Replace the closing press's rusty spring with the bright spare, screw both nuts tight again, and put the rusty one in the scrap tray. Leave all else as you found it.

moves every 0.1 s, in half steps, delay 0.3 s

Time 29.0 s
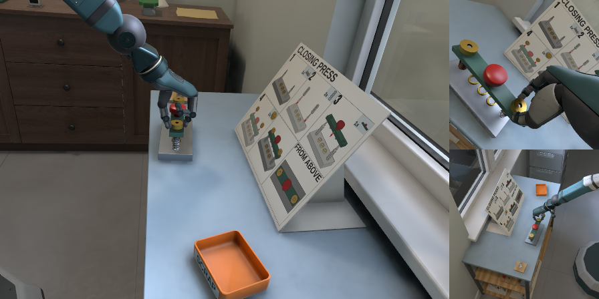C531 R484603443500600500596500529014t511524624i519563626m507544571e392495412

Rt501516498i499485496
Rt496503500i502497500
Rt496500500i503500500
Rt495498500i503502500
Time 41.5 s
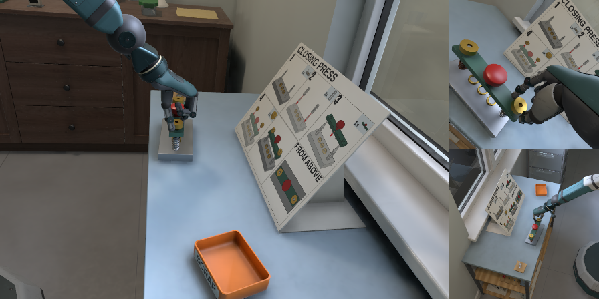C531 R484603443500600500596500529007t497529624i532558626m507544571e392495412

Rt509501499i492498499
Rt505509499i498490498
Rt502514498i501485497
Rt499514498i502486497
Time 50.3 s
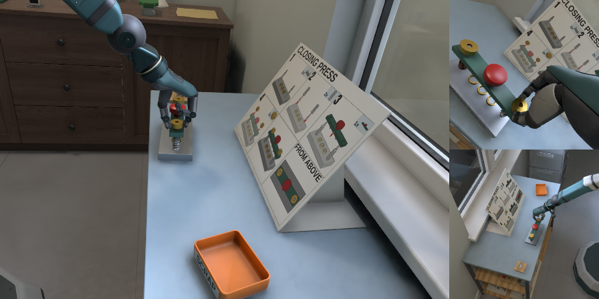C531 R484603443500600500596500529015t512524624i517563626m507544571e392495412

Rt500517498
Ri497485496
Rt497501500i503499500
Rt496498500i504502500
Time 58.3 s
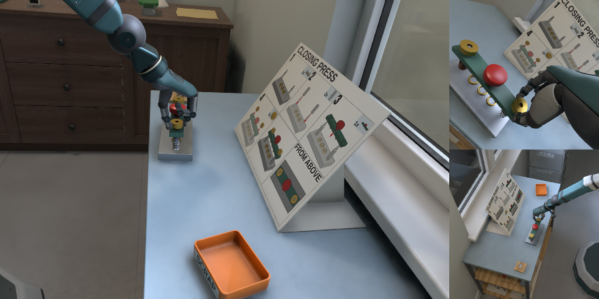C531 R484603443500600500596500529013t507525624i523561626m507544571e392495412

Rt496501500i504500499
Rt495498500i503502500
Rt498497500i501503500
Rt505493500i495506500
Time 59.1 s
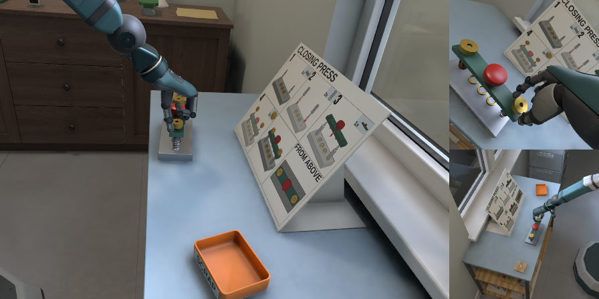C531 R484603443500600500596500529012t500525625i529562626m507544571e392495412

Rt503512498i499488498
Rt502515497i501485497
Rt498513497
Ri503487496
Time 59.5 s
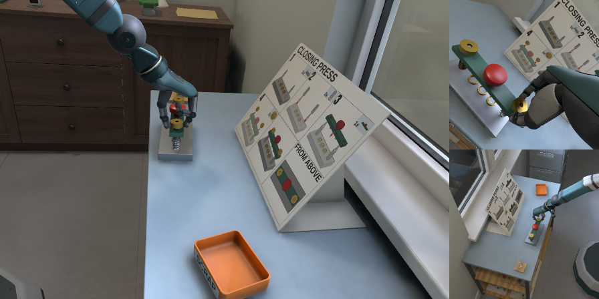C531 R484603443500600500596500529017t515522624i516564626m507544571e392495412

Rt497514498i504487496
Rt497514497i505486495
Rt496515498i504486496
Rt497516498i503485496
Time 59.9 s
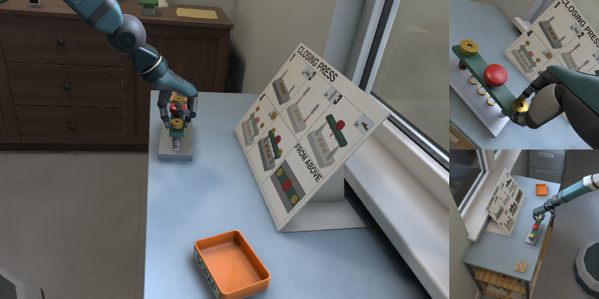C531 R484603443500600500596500529014t513524624i517563626m507544571e392495412

Rt498517498i501485496
Rt500517498i500485496
Ri498485496
Rt496502500i504498500
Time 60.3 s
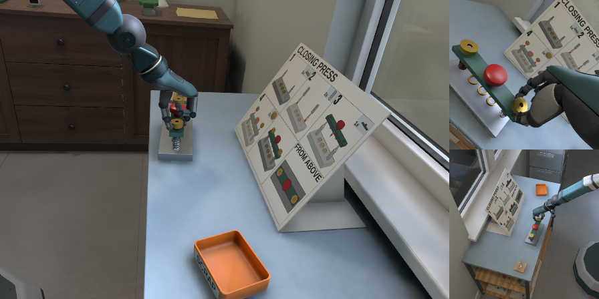C531 R484603443500600500596500529010t505527625i526560626m507544571e392495412

Rt495499500i504501500
Rt496498500i503502499
Rt502495500i498505499
Rt509492500i491508500
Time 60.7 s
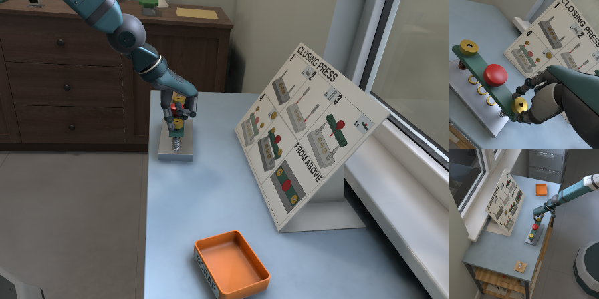C531 R484603443500600500596500529007t500529625i530558627m507544571e392495412

Rt515492500i486508500
Rt514495499i486504500
Rt510502499i492498499
Rt505509498i498490498
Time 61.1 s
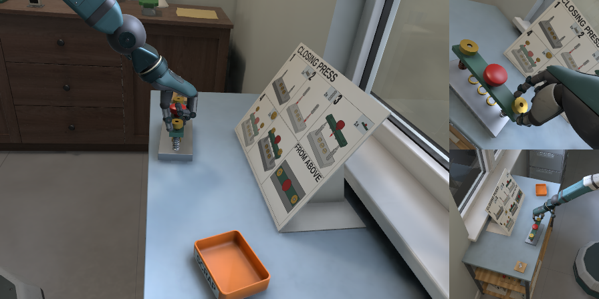C531 R484603443500600500596500529015t503524625i526564626m507544571e392495412

Rt502514498i501486497
Rt498513498i501486497
Rt498513498i502487497
Rt497513497i503487496
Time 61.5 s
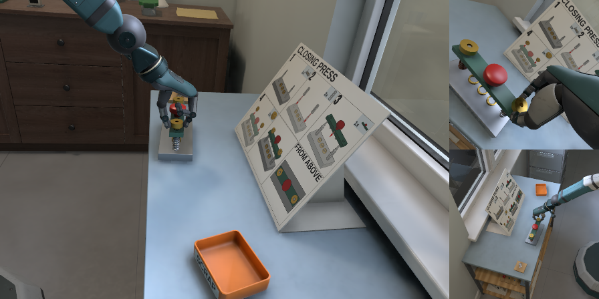C531 R484603443500600500596500529015t515523624i516563625m507544571e392495412

Rt497514497i505487496
Rt497515498i505486496
Rt497516498i504486496
Rt499516498i502485496
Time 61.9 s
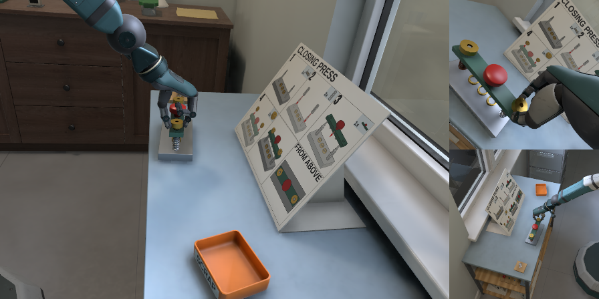C531 R484603443500600500596500529014t512524624i517562626m507544571e392495412

Rt500516498i500485496
Rt502516498i499485496
Rt497503500i503497500
Rt496499500i504501500
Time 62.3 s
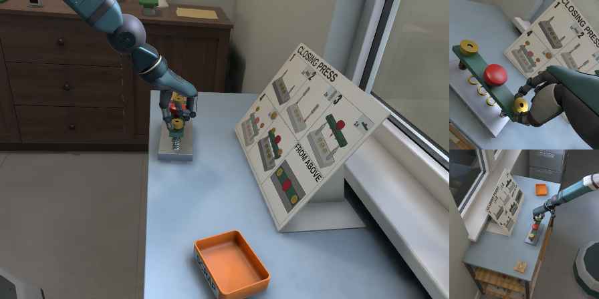C531 R484603444500600500596500529009t503528624i526559626m507544571e392495412

Rt496497500i503503500
Rt500496500i500504499
Rt507493500i494507500
Rt514492500i488508500
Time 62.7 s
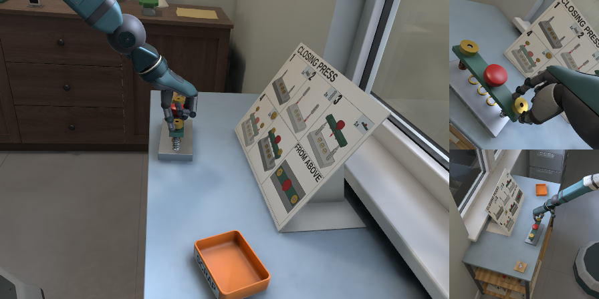C531 R484603443500600500596500529006t498529624i531557626m507544571e392495412

Rt516493500i486507500
Rt512498500i490501500
Rt506506499i495493499
Rt502513498i499486497
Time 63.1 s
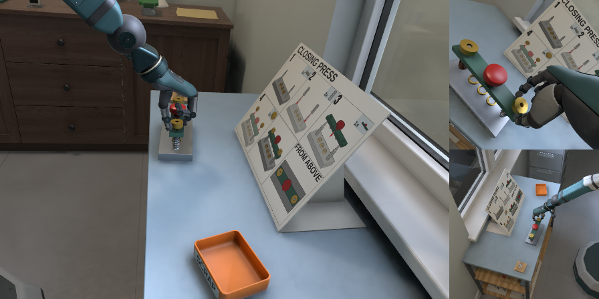C531 R484603443500600500596500529017t507522624i523565626m507544571e392495412

Rt501515498i501485497
Rt498513498i502487497
Rt497513497i503487496
Rt496514497i504487496
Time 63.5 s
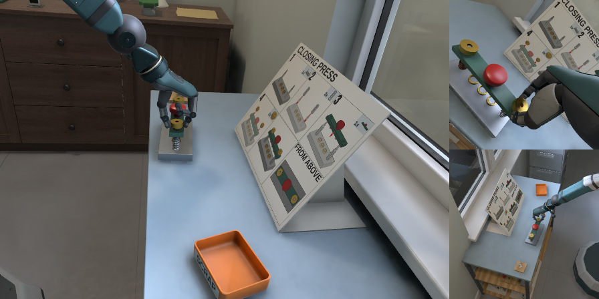C531 R484603443500600500596500529015t515523624i515563626m507544571e392495412

Ri505486496
Rt498515498i505486496
Rt498516498i503485496
Rt499516498i501485496
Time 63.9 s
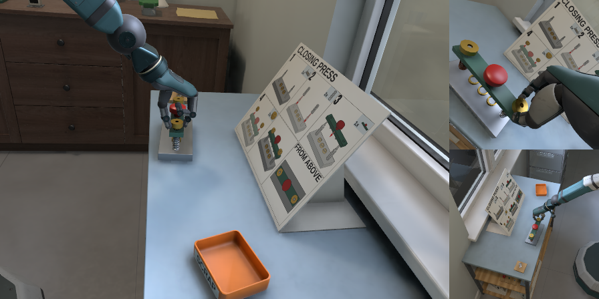C531 R484603444500600500596500529014t510524624i518562626m507544571e392495412

Rt501516498i499485496
Ri498486496
Rt497501501i504499500
Rt496498501i504503500
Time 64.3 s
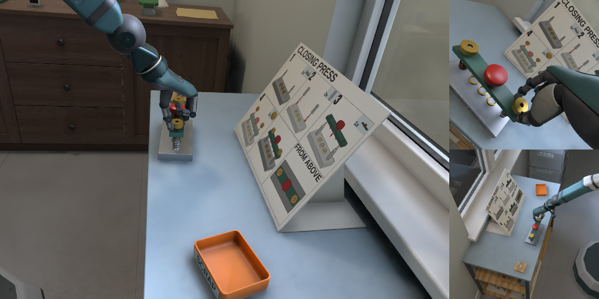C531 R484603444500600500596500529008t502528624i527558626m507544571e392495412

Rt498496500
Rt504494500i497507500
Rt511492500i490508500
Rt515492500i485507500
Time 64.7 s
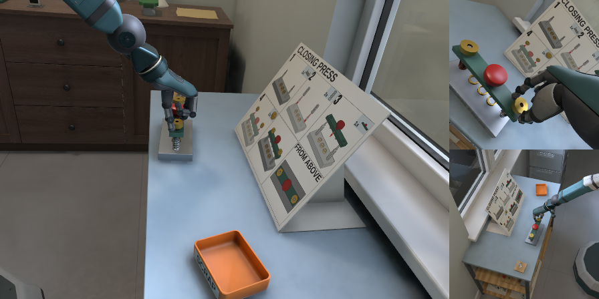C531 R484603443500600500596500529007t498529625i532558626m507544571e392495412

Rt513496499i487503499
Rt508503499i493496499
Rt504511498i498489498
Rt502514498i501486497
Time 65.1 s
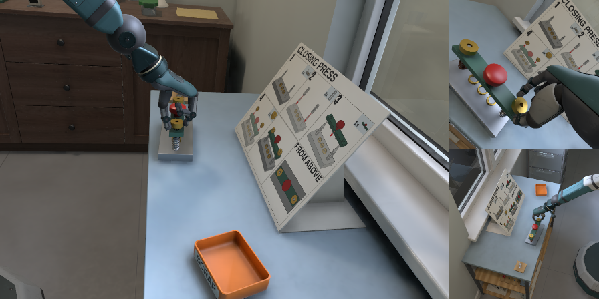C531 R484603443500600500596500529019t510521625i520566626m507544571e392495412

Rt499513498i502486497
Rt498513498
Rt498513497i503487496
Rt498514497i503487496
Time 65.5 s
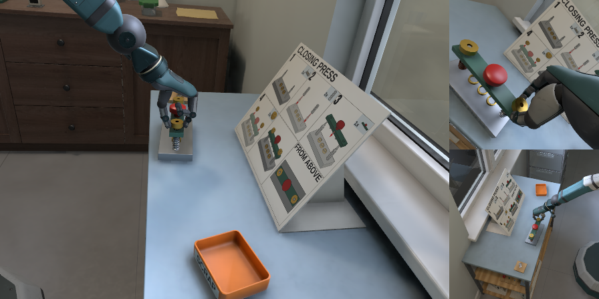C531 R484603443500600500596500529015t515524624i515563626m507544571e392495412

Ri504486496
Rt499515498
Rt499515498i502486496
Rt500515498i501486496
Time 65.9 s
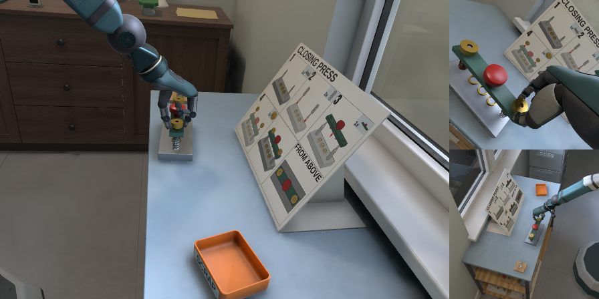C531 R484603444500600500596500529014t510524624i518562626m507544571e392495412

hold
Rt504510499i500490497
Rt502503500i501497499
Rt498497500i503503499
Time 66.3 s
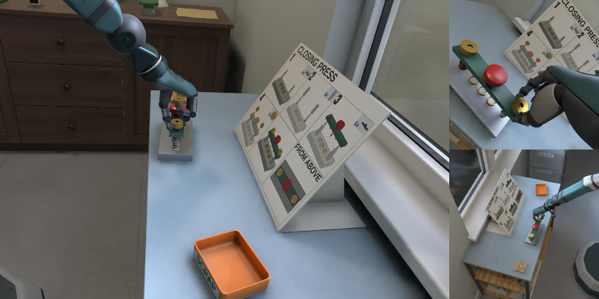C531 R484603444500600500596500529010t504527624i524560626m507544571e392495412

Rt498496500i502504500
Rt501495500i498505500
Rt507495500i493505500
Rt511496500i490504500
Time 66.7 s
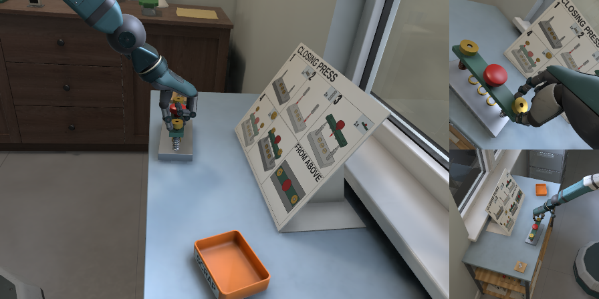C531 R484603443500600500596500529012t503525624i527561626m507544571e392495412

Rt501500500i499500500
Rt500501500i500501500m500500501
Rt504502500i497504499m500500503
Rm500500504
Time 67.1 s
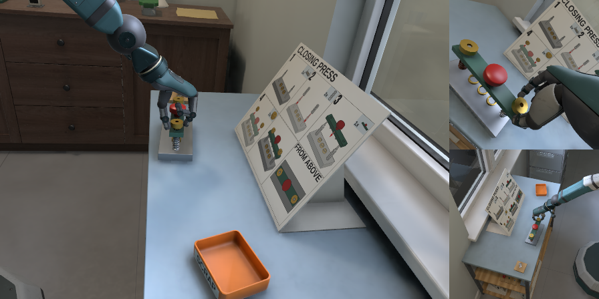C531 R484603443500600500596500529020t511520624i519567626m507544571e392495412

Rt506508500i495497500
Rt502507500i497497500
R500498500t501501500i499496500
Ri500494500
